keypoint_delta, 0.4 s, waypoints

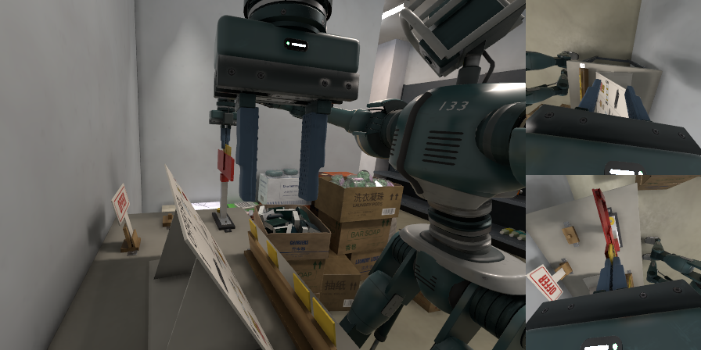R -132 84 880, 1 100 -2, 93 0 37, 2. L 17 51 202, 3 99 -11, -97 0 -24, 44. Base. Camera 377, 1 20 98, 100 -7 0

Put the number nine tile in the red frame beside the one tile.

R500505500485500494515500506 L500500500 B500500500
